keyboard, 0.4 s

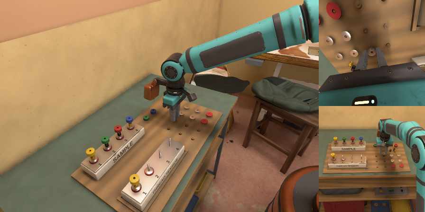R 44 514 625, 0 100 0, -56 0 -83, 25. Camera 1279, -3 59 81, 100 4 0

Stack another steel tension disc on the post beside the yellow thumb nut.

> a26 r42 s73 x25
